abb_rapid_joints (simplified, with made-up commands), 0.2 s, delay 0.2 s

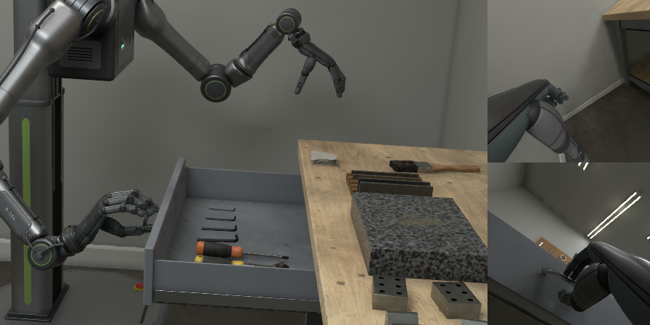R joints -33 38 77 29 76 17, 300 -613 49, 100 -1 -9, 9 1 100, 29, tips 18 33 148, 25 79 149, 5 80 149, -14 80 144, -33 82 130. L joints 41 17 101 14 -104 14, 729 265 200, 0 0 -100, -100 0 0, 114, tips 18 13 147, 25 -124 148, 5 -124 149, -15 -125 145, -33 -123 122. Torso joints 701. Camera 520 -2346 690, -1 96 -28, 100 3 6
T_ROB_R: MoveAbsJ [-33.1,38.4,76.6,29.1,76.0,16.7], v10, fine, tool0;
T_ROB_R: g_MoveTo 29.5;
T_ROB_R: Set_thumb [18.2,32.5,148.0];
T_ROB_R: Set_index [25.1,79.5,148.9];
T_ROB_R: Set_middle [4.8,80.1,148.5];
T_ROB_R: Set_ring [-14.4,80.4,144.4];
T_ROB_R: Set_little [-32.8,82.1,129.8];
T_ROB_L: MoveAbsJ [41.0,17.2,101.5,14.1,-103.8,13.9], v10, fine, tool0;
T_ROB_L: g_MoveTo 114.2;
T_ROB_L: Set_thumb [17.9,12.6,147.0];
T_ROB_L: Set_index [25.1,-124.1,148.4];
T_ROB_L: Set_middle [4.8,-124.5,149.1];
T_ROB_L: Set_ring [-14.9,-125.3,144.6];
T_ROB_L: Set_little [-33.4,-122.9,122.4];
Set_torso [700.9];

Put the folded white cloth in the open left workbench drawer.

T_ROB_R: MoveAbsJ [-35.1,38.4,76.7,29.2,77.9,16.9], v40, fine, tool0;
T_ROB_R: Set_thumb [18.3,32.8,147.6];
T_ROB_R: Set_index [24.9,79.4,148.9];
T_ROB_R: Set_middle [4.6,80.1,148.3];
T_ROB_R: Set_ring [-14.5,80.6,144.1];
T_ROB_R: Set_little [-32.9,82.5,129.7];
T_ROB_L: MoveAbsJ [41.0,17.3,101.6,14.1,-103.9,14.0], v10, fine, tool0;
